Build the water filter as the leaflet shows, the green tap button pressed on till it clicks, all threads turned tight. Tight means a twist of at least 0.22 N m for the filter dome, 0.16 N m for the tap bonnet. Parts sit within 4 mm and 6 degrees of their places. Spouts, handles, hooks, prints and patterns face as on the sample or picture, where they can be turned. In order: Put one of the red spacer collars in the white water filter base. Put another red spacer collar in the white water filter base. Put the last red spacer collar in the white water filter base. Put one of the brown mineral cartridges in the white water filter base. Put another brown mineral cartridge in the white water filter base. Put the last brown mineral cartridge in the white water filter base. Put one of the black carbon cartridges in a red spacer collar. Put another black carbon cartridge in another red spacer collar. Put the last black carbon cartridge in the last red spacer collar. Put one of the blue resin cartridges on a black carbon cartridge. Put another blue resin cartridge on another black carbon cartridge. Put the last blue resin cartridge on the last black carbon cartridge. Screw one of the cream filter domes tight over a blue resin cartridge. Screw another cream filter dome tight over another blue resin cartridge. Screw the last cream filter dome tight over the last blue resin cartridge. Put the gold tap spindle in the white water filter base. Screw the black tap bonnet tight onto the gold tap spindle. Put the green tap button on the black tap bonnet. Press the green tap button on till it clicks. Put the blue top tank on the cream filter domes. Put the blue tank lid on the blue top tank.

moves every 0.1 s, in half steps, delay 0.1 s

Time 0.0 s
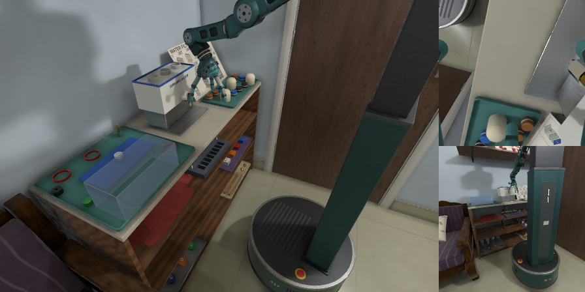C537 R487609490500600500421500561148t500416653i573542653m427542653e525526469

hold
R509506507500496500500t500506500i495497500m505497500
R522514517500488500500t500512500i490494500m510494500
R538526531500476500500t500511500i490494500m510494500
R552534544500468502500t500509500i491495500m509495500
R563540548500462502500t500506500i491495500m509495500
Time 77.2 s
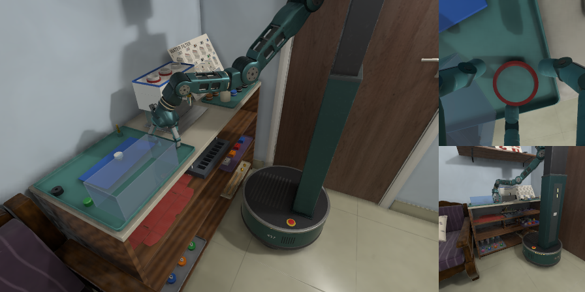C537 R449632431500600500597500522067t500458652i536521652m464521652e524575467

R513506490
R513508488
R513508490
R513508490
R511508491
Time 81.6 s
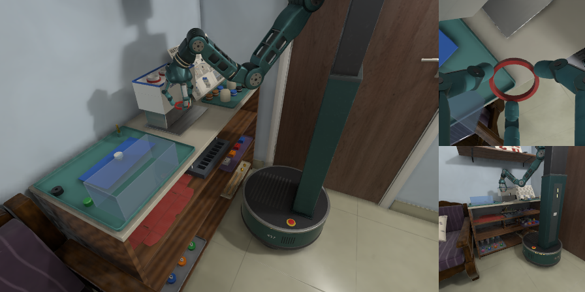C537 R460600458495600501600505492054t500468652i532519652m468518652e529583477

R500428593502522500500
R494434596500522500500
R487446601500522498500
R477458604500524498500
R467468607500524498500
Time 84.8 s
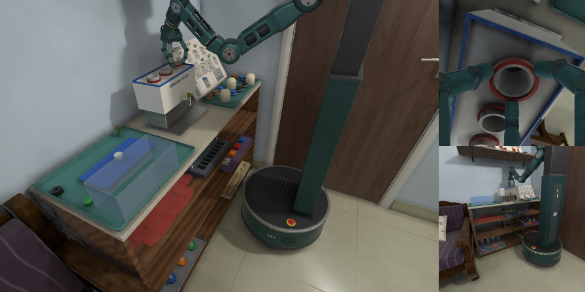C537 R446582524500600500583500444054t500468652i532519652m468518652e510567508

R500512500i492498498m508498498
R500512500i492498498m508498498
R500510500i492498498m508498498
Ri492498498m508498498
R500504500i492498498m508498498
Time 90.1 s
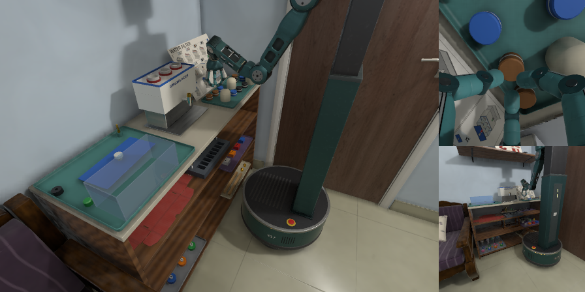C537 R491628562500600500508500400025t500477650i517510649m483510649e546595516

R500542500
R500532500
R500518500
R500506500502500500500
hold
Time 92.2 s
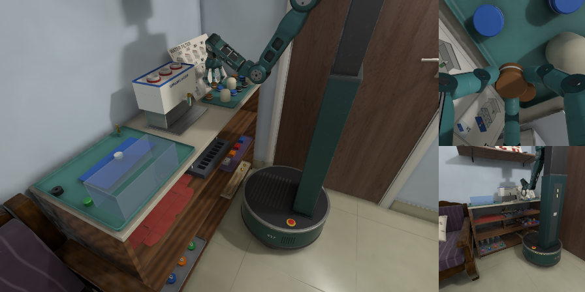C537 R489622561500600501511501401032t500475651i520512652m479512652e545594516

R448412468500476500500
R446412469500474500500
R446412469500474502500
R446414469500474502500
R445416467500476502500
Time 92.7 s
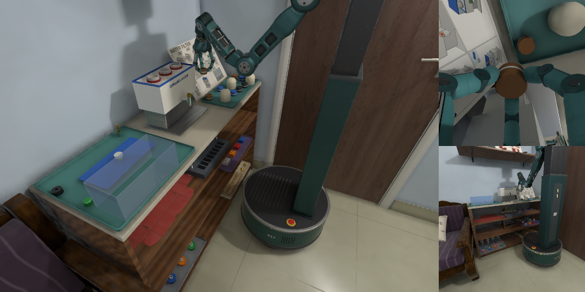C537 R475599553499600501533502405032t500475651i520512652m479512652e530585517

R443418463500476500500
R442424455500474500500
R439430447500474500500
R440442437500478500500
R439454429500480500500
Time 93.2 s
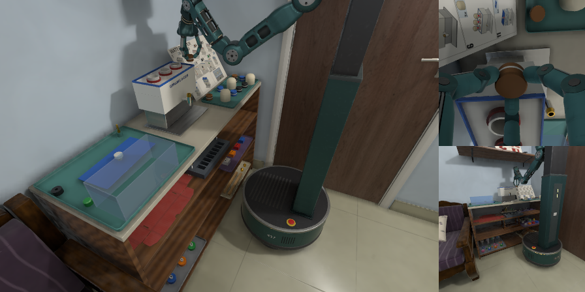C537 R460579541499600502553502415032t500475651i520512652m479512652e515572515

R440472425498482498500
R444486428498484498500
R461504447498488498500
R478514467
R492512487
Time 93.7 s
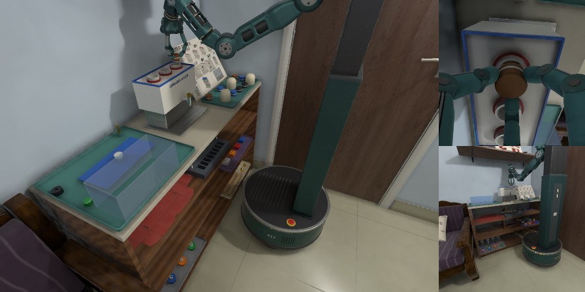C537 R447575524501600501564500423032t500475651i520512652m479512652e506562506

hold
R500500502
R500500500
R500502500
R502506500
R504510501
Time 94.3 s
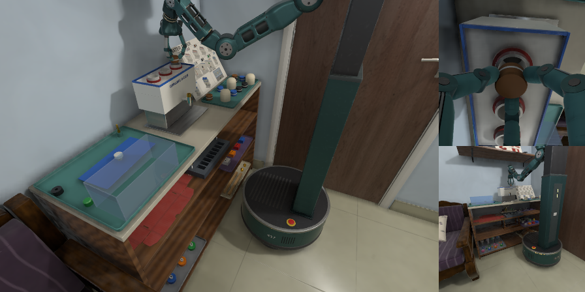C537 R446576523500600500564500423032t500475651i520512652m479512652e506562505

R502510502
R500512502
R500512502
R502514500
R500512500
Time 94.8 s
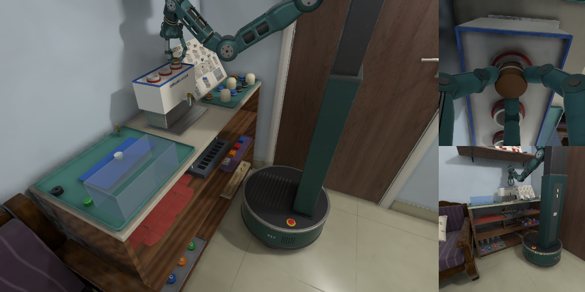C537 R446579524500600500564500423032t500475651i520512652m479512652e507564505

R500510500
hold
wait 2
Rt500506498i492495497m508495497
Rt500501500i499500500m501500500
Rt500499500i501500500m499500500
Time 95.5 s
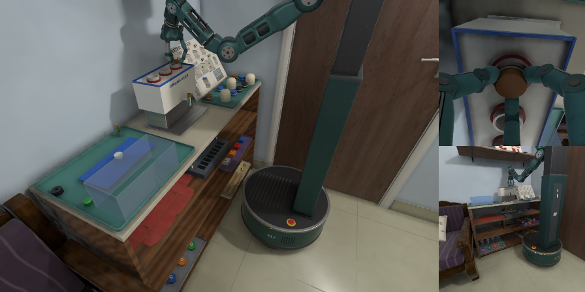C537 R446581524500600500564500423033t500475652i521512652m478512652e508565505

Rt500498500i501501500m499501500
Rt500498499i501501499m499501499
Rt500497500i502501500m498501500
Rt500498500i502501500m498501500
Ri504502500m498501500
R500490500t500499501m498501500
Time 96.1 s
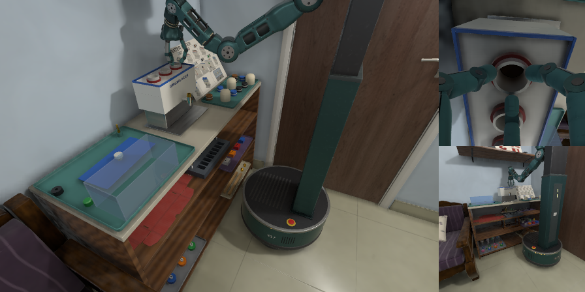C537 R446581524500600500564500423039t500471652i523513652m476514652e508565505

R500472500t500499501
R508462515500506500500
R523466539500516502500t500499500
R537486566501526504500
R545514581499534504500
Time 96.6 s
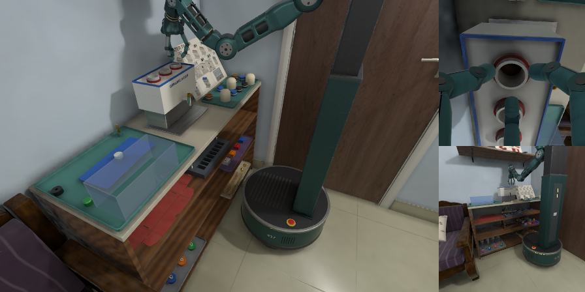C537 R448575527500600501560501420044t500470652i526515652m474515652e507563507

R549536586498538502500
R551544584500540502500
R551544580500538502500
R550540578501538504500
R550538576500538502500
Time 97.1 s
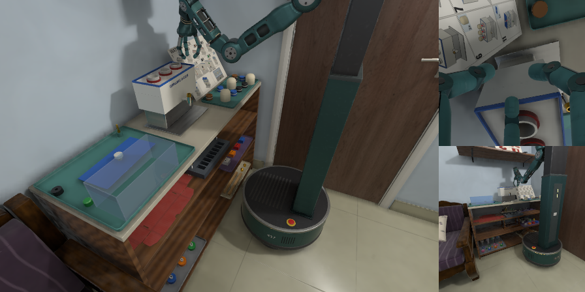C537 R461582549497600500531501405044t500469652i526515652m474515652e514570518

R550536574498540502500
R547534571498540502500
R547534567500538502500
R547532565500538502500
R546532563500538502500
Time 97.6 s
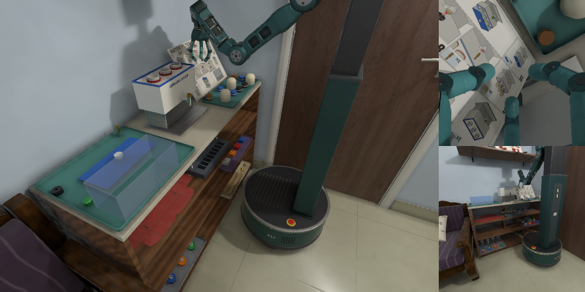C537 R474592568494600501496501400044t500469652i526515652m474515652e523575527

R546530561498538502500
R546530561500538500500
R546532563500540500500
R546532563500538502500
R549532564500538502500
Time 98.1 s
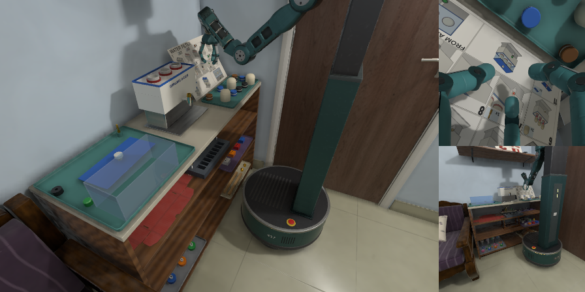C537 R486600584493600502461499408044t500469652i526515652m474515652e529577534

R549534566500538502500
R547534569498540502500
R547532567498538502500
R546530563500538502500
R546528557502538502500
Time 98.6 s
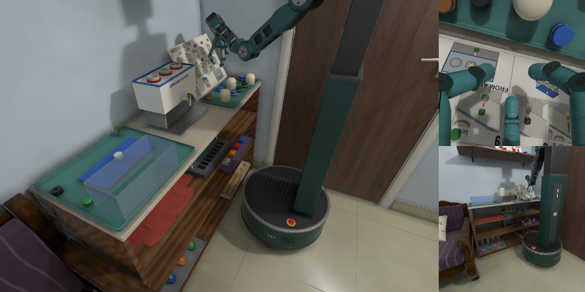C537 R498609602492600504432497427044t500469652i526515652m474515652e534575543

R543522551502538502500
R540518545501538504500
R539516539501538504500
R539512535500538502500
R538510529500538502500
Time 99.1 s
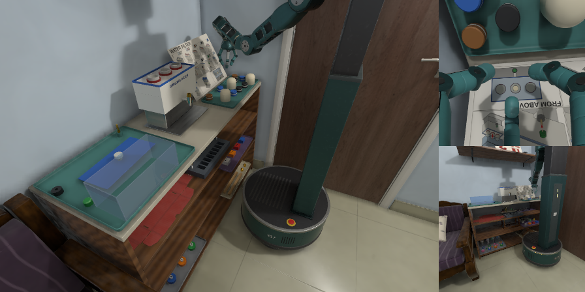C537 R510615615491599507411495454044t500469652i526515652m474515652e538571552

R538508527500538502500
R538510525502538502500
R535512524502538502500
R533516520502534502500
R526520517500528502500
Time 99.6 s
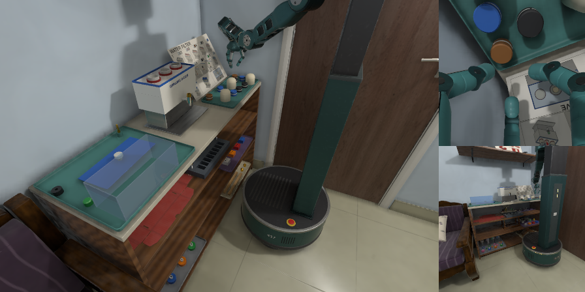C537 R520618622492599511401494488044t500469652i526515652m474515652e542566558

R515516510500518500500
R506508503500508500500
R502502500
hold
R500500500500500500500
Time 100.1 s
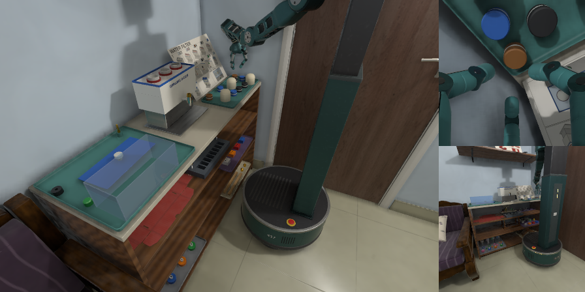C537 R524621625493599512400493502044t500469652i526515652m474515652e543564561

hold
hold
R494518499500494500500
R490538497500488500500
R490554497500490500500
R496560499
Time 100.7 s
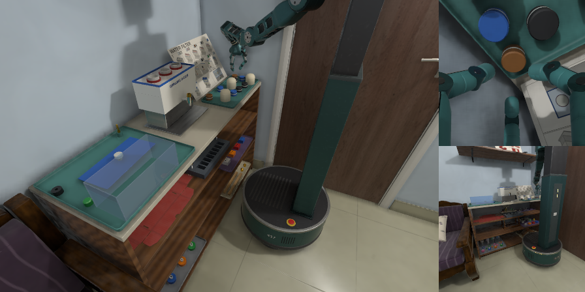C537 R523625624493599512400493498044t500469652i526515652m474515652e543564560

R498552500502498500500
R500538500
R500518500
hold
R500500500
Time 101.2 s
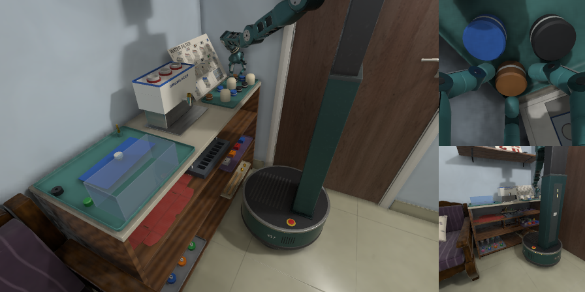C537 R522636624493599512400493496044t500469652i526515652m474515652e541562561

hold
hold
Rt500502500i498499500m502499500
Rt500505500i496498500m504498500
hold
Rt500505500i496498500m504498500
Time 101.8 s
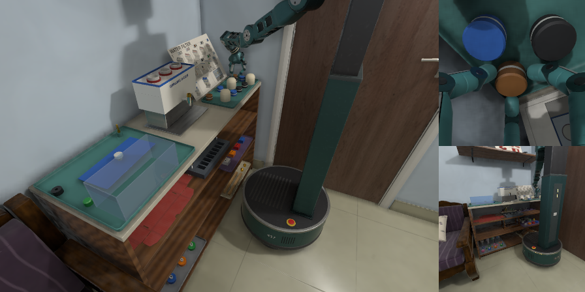C537 R522636624493599512400493496039t500472652i524514652m476514652e541562561

Rt500505500i496498500m504498500
Rt500499500i496498500m499500500
Rt500503499i497498499m504498499
Rt500508497i491495496m510494496
Rt500511496i489494495m513492494
hold
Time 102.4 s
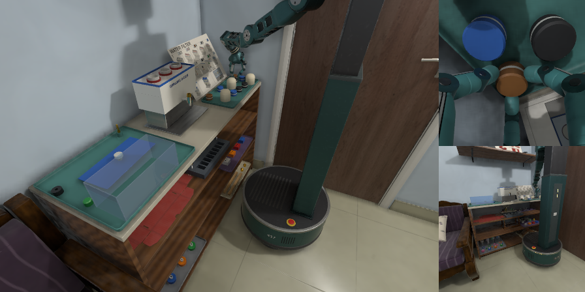C537 R522636624493599512400493496033t500475653i521512652m478513652e541562561

R500496500m511493495
R500480500
R498462498500498500500
R486444488500490498500
R474432473502480498500
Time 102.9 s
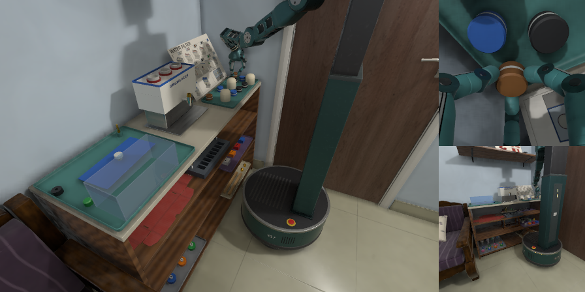C537 R522631624493599512400493494033t500475652i521512652m479512652e542564560

R462442458502470498500t500510496i489494495m511493495
R455456451502464498500t500511496i487493494m513492494
R451468450502460498500t500513495i486492493m515491493
R451472450502460498500i485491492m515490492
R453474448504460499500
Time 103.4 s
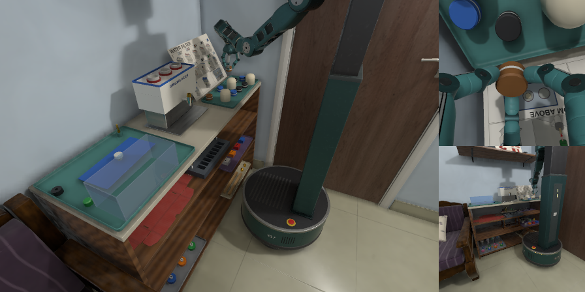C537 R511618613491599512406496465032t500475652i521512652m479512652e540573550

R453472448504460499500t500511495i488493494m513492494
R451472446502460500500t500509497i491494496m510493496
R449470446502462498500m510493496
R448468444502462498500m510493496
R450466442502460500500t500509496m510493495
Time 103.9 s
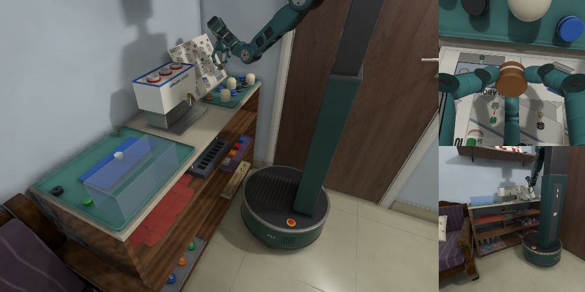C537 R498611599488599511424498435032t500475653i521512652m478512652e536579540

R450464440502460500500
R448462438502462500500
R446462438502462500500
R445462436502460500500
R445462434502460500500
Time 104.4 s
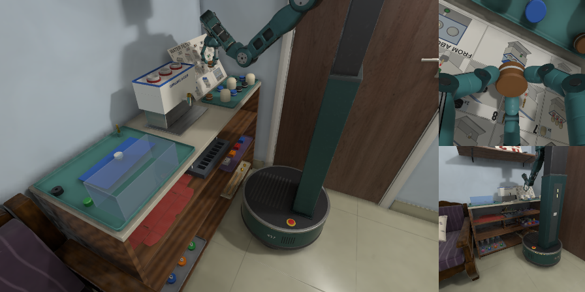C537 R484601583486599508452500412032t500475652i521512652m478512652e531580532

R445460432502460500500m510493496
R445460432502462500500m510493496
R443458431502462500500m510493496
R442456429500460500500m510492496
R442454427500460500500m510492496
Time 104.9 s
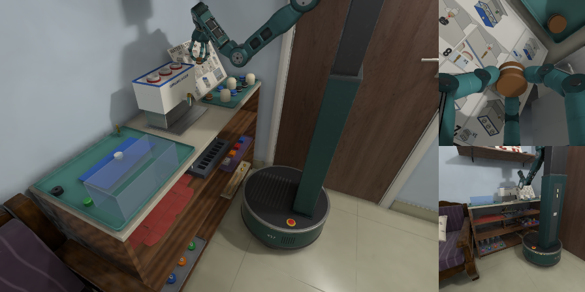C537 R469590565484599505486503401032t500475652i521512652m478512652e523577524

R442452425500460500500i491494496m510492495
R441452421500462500500i491494496m510492495
R443452417500462500500i491494496m510492495
R445454414498464498500i491494496m510492496
R448462408498466498500i491494496m510492496
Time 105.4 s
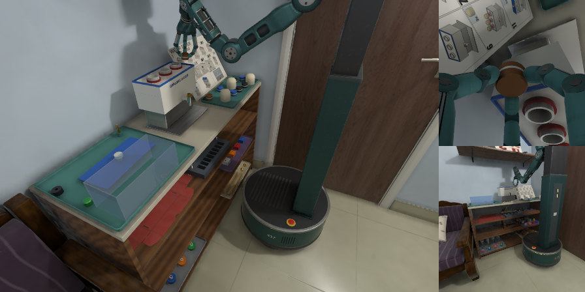C537 R454578544484599499522503402032t500475652i521512652m479512652e513569516

R449470404496468497500i491494496m510492496
R453480399495472495500i491494496m510492495
R457488397493476495500i491494496m510492495
R463500398493478495500i491494496m510492495
R468510405493482495500i491494496m510492495
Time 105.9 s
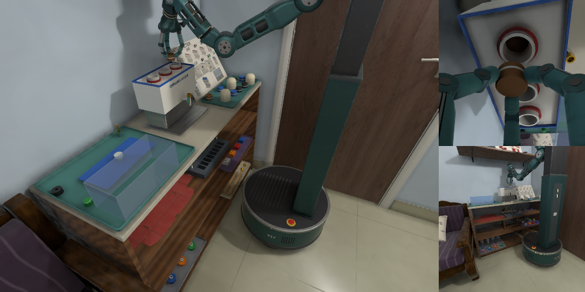C537 R442572517490599492546498411032t500475652i521512652m479512652e505560505

R477518428495486495500i491494496m510492495
R486520457496492497500t500510496i490493495m511491494
R496514482i490493495m511491494
Ri490493495m511491495
Ri490493495m510491495
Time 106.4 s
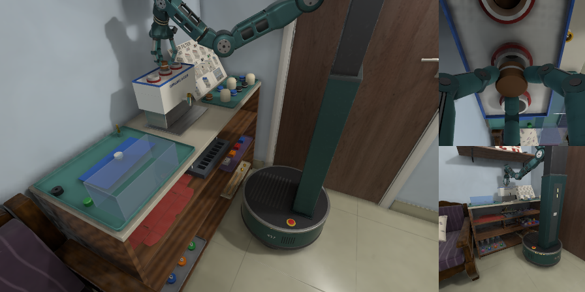C537 R437576504494599488554493416032t500475652i521512652m479512652e503557497

Ri490493495m510491495
Ri490493495m510491495
R500502502i490493495m510491495
R501506504i490493495m510491495
R501510504i490493495m510491495
R500512502i490493495m510491495
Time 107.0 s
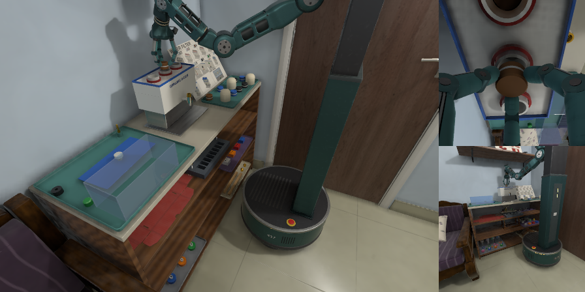C537 R438577504494599488553493416032t500475652i521512652m479512652e503558497

R500512500i490493495m510491495
R500512500i490493495m510491495
R502512500i490493495m510491495
R502510500i490493495m510491495
Ri490493495m510491495
